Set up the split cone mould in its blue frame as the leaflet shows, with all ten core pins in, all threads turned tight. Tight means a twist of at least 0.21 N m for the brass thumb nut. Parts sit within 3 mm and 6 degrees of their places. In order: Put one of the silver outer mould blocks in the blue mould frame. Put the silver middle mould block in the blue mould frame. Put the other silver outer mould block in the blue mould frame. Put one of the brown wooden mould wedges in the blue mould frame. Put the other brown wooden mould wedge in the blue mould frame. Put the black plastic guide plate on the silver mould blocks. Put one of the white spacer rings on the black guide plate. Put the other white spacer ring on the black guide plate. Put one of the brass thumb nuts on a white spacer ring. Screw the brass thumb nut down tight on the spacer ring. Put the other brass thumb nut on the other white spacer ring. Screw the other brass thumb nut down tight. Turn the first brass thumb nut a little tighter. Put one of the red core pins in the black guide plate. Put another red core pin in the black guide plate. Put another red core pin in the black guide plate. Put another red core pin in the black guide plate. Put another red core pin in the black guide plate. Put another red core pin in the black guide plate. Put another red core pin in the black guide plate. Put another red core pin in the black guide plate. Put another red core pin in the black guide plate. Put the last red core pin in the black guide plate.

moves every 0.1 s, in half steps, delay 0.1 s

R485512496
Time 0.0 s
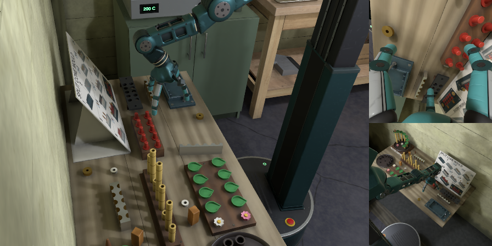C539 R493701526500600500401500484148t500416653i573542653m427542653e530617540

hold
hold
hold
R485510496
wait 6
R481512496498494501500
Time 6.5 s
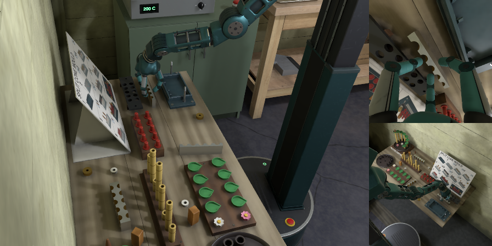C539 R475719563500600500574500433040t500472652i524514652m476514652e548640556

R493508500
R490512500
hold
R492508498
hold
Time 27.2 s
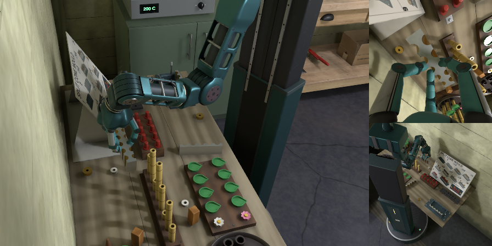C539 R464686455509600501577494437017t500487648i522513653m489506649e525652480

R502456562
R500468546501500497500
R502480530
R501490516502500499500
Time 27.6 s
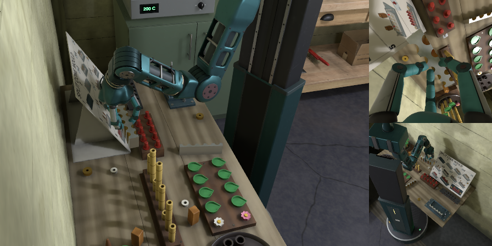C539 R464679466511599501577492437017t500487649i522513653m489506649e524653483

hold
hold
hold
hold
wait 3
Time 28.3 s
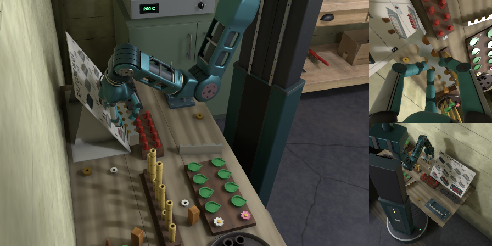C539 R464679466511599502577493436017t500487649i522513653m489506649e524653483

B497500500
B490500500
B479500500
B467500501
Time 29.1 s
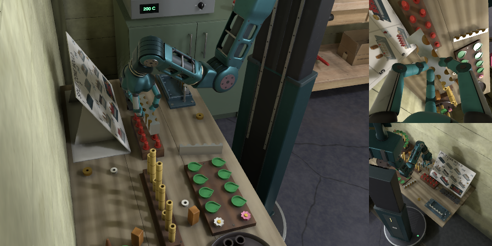C539 R483679484511599502577493437017t500487649i522513653m489506649e543653501

B436500501
B435500500
B436500501
B441500500
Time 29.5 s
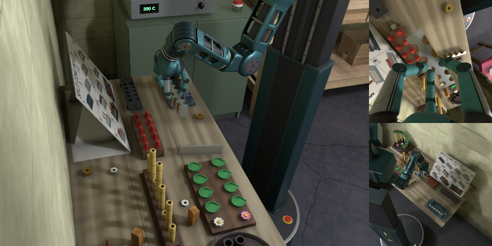C539 R505678507510599500577492437017t500488648i522513653m490506649e562652520

B448500500
B457500501
B466500501
B475500501
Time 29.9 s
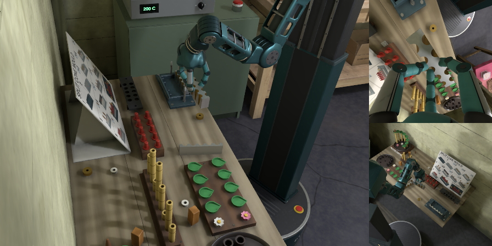C539 R519679517510599502577493437017t500488649i522513653m490506649e576652533

B486500500
B496500497
B501500489
B501500476
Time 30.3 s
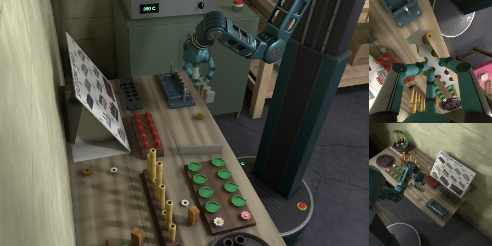C539 R521679521511599501577493436017t500488649i522513653m490506649e578652536

R494502499 B500500461
B500500449
R500498510 B500500440
B500500434
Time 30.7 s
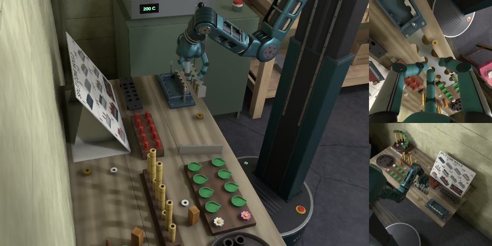C539 R515679537511599500566493426017t500488649i522513653m490506649e574652542

B500500429
B500500427
B500500427
B500500430
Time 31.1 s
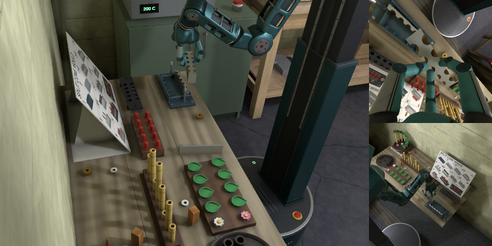C539 R512679560511599498548493413017t500488648i522513653m490506649e570652553

B500500435
B500500443
B500500452
B500500464
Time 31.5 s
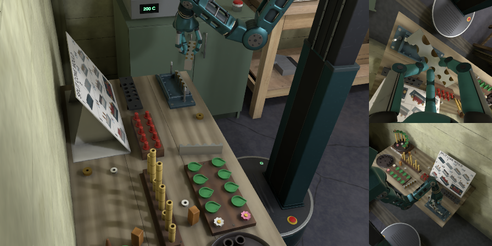C539 R513679580510599495532492406017t500488648i522513653m490506649e569652562

R498500497 B500500477
B500500490
R498502497
hold
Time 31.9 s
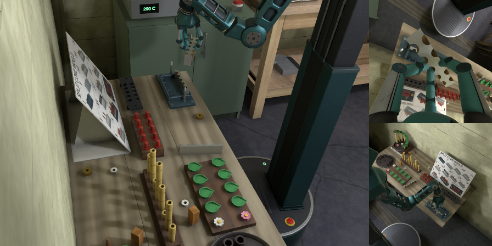C539 R514679584510599495528493404017t500488648i522513653m490506649e569652564

hold
R497500499
hold
hold
R496512491502494499500
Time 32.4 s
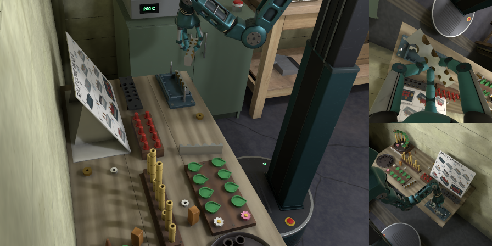C539 R514679584510599495528493404017t500488648i522513653m490506649e569652564

R492524481502486499500
R484536480502478499500i474485485
R474542484502472499500
R469548483502468496500
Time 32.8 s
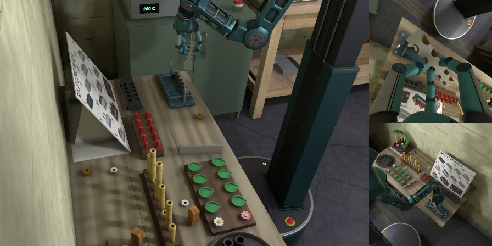C539 R511685581511599498540494409017t500488648i522513653m490506649e571652562

R464550483502466496500
R463552482502464496500
R465552485502464496500
R472550488501470497500
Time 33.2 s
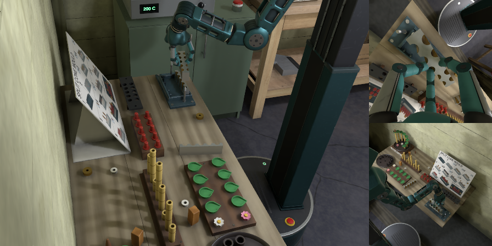C539 R504696577514599503562493422017t500488648i522513653m490506649e569652561

R482546491501478497500
R489540495499488498500
R494532499500496500500
R498518501
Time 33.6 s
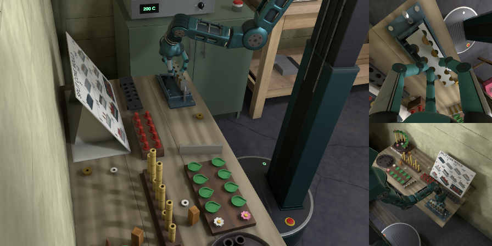C539 R501705576516599505573492432017t500488648i522513653m490506649e569652561

hold
R497504499500500500500
R497504499
hold
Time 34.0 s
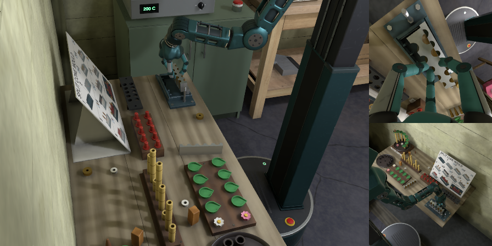C539 R501706576516599505573492432016t500488648i522513653m490506648e569652561

R497502499
R497498499
R497494499
R497492499
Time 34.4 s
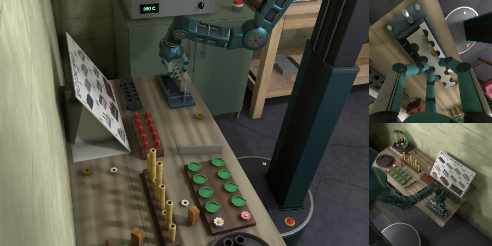C539 R501706576516599505573492432016t500488648i522513653m490506648e569652561

R491496501
R485500506
R483504507
R486506505
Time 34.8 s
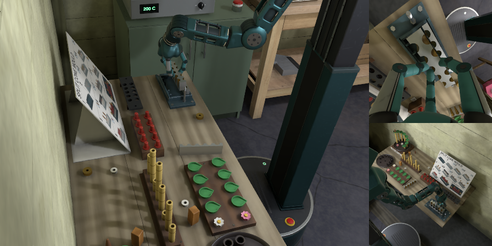C539 R499705577516599505573492432016t500488648i522513653m490506648e567651561

R491510501
R494514499
hold
R497504499
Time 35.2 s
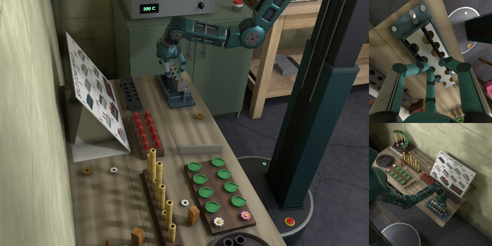C539 R499707577516599505573492432016t500488648i522513653m490506648e566651561

hold
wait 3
R494502499
R492504498
hold
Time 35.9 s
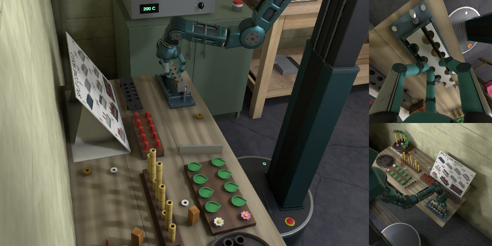C539 R498708577515599505573492432016t500488648i522513653m490506648e566650561

hold
hold
R501512502507504493500
R504522502513508486500
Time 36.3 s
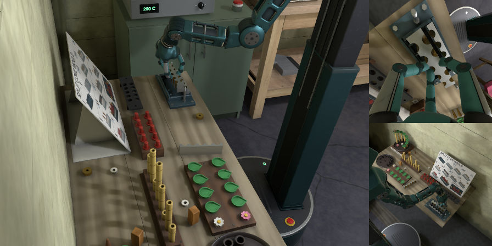C539 R498709577518598507572492431016t500488648i522513653m490506648e565650561

R503524501510506490500
R499520498
R499514496
R501508494
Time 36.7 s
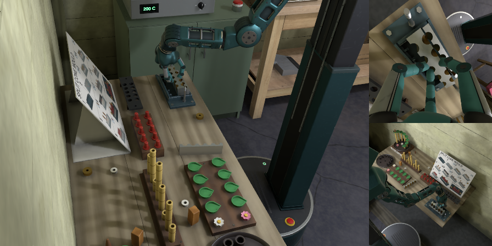C539 R499712577522597511570492429016t500488648i522513653m490506648e562649560

R501510497497500499500
R497514499
R497516502495500496500
R498514504492500496500
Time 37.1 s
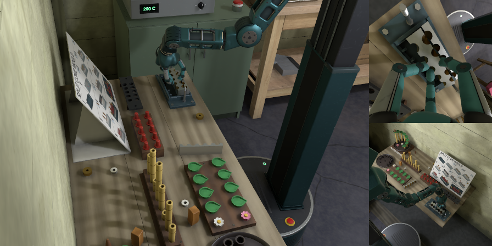C539 R500715577523597509570490429016t500488648i522513653m490506648e562649560

R498510504493500497500
R499508503494500499500
R499506503
hold
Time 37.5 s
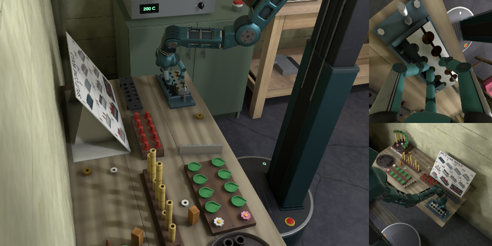C539 R500716578524597504569486429016t500488648i522513653m490506648e562649562

hold
hold
Ri503502500m509495494
Ri504503500
Rt500505497i504502500m507496496
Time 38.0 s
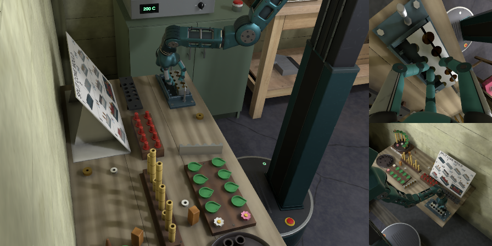C539 R500716578524597505569486429013t500491647i525514654m494503645e562649562

R497504499i503501500m504498498
R497506499i502501500
Ri503501500
hold
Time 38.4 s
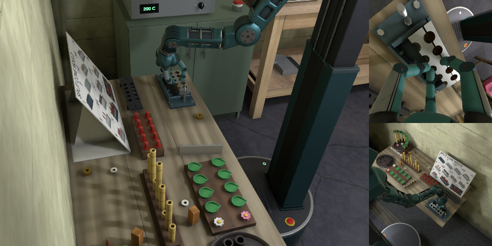C539 R500716578524597505569486429014t500491647i527516654m495503645e562649562

Ri503502500
hold
Ri503502500
hold
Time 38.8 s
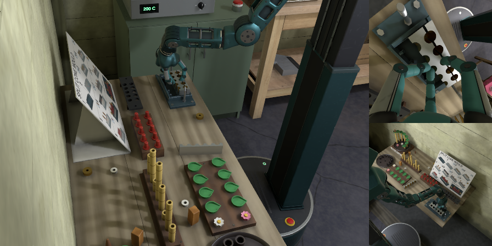C539 R500716578524597505569486429015t500491647i529517653m495503645e562649562

Ri503502500
R497502499
R497490499i503502500
R497478499
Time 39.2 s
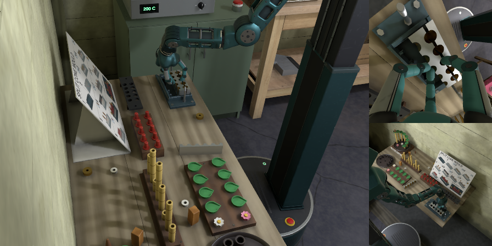C539 R500716578524597505569486429017t500491647i530517653m495503645e562649562

R496470501i502501500
R496472501i502501500
R497486499
R497498499
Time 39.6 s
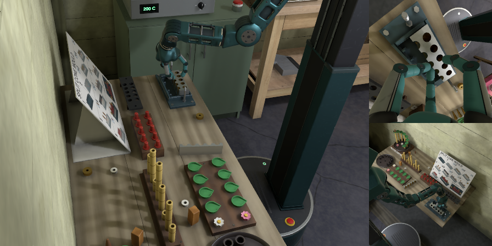C539 R500709578523597505569487429019t500491647i533519653m495503645e563649562

hold
hold
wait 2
R496486498500496500500t500480506i491495499m481511507
R499466491498494501500
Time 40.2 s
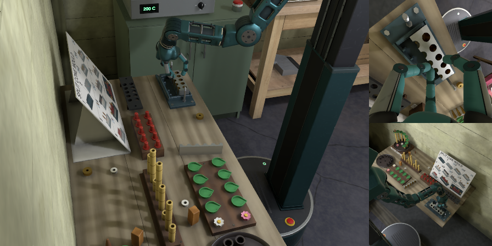C539 R500708578524597505570486430020t500491647i533519653m494503645e563649562

R506462469496488501500
R513470445494478502500t500495501
R517486430492472503500
R520502423492468503500
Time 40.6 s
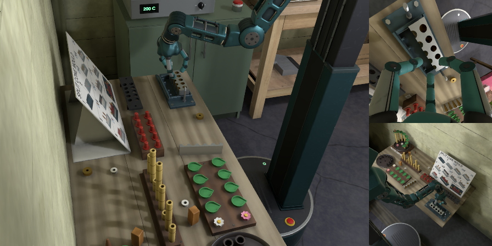C539 R503700569521598504578486440040t500472652i525514652m477514652e568651559

R520508420492466503500
R520508420491466504500
R520510420491466504500
R521510422493468505500
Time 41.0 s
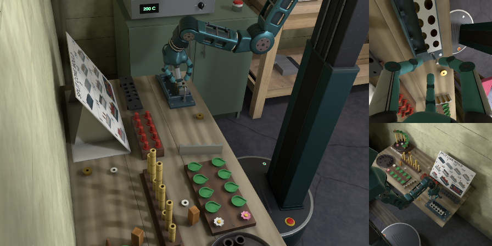C539 R508701552517598504592485463040t500472652i525514652m476514652e576654556

R519510421493468505500
R520508420491466504500
R520508420493466505500
R520510420493466505500
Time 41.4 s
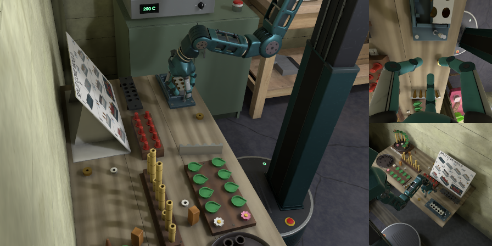C539 R513702534513599503599488488040t500472652i525514652m476514652e581655553

R519510421493466505500
R520508423493466505500
R521508422495466503500
R522510419496466505500
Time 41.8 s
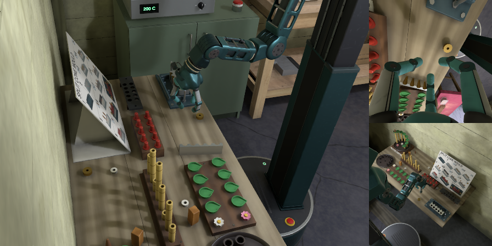C539 R518703517508600502599492515040t500472652i525514652m476514652e584655551

R520510420496466505500
R520508420495466503500
R519508421496466505500
R520508423496468505500
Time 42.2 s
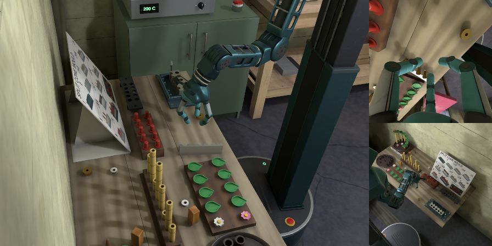C539 R523704499504600501591496540040t500472652i525514652m476514652e584655547

R519510429496474505500
R516512438498480504500
R509518457498486501500
R504522478498490501500
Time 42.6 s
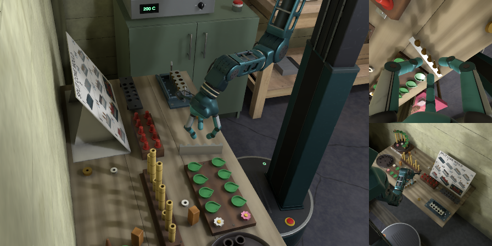C539 R527706484500600501582500557040t500472652i525514652m476514652e583654542

R500516493
R497508499
hold
hold
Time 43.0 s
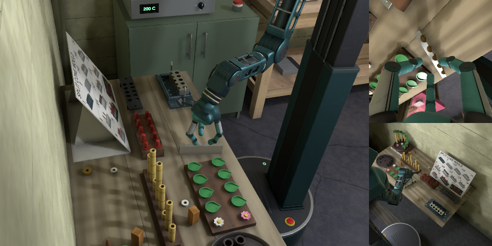C539 R527708483500600500581500559040t500472652i525514652m476514652e583654542

R497520499
R497536499
R497542499
R497540499
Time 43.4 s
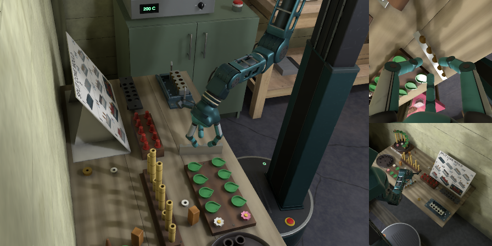C539 R527713483500600500581500559040t500472652i525514652m476514652e583654542

R499534498
R499524498
R497514499
hold
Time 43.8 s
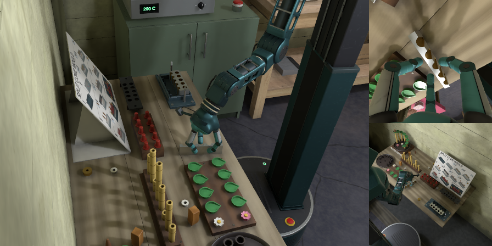C539 R527719483500600500581500559040t500472652i525514652m476514652e583654542

hold
hold
Rt500505500i496498500m504498500
hold
Rt500505500i496498500
